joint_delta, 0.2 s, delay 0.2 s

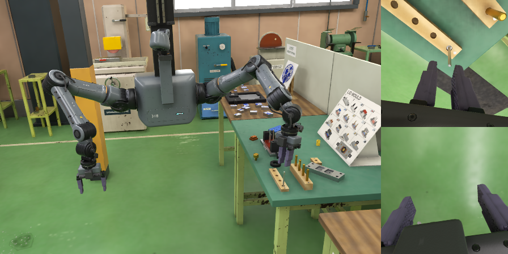R joints -36 127 8 124 -46 7 142, 364 -394 783, 0 0 -100, 0 -100 0, 94. L joints -49 146 23 70 -54 48 57, 595 436 942, 5 -11 -99, 91 41 0, 24. Torso joints 268. Base. Camera 1717 -99 1574, -92 12 -36, 15 99 -4

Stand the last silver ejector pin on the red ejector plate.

R501499500500500501499500 L475508523463482506486500 B500500500
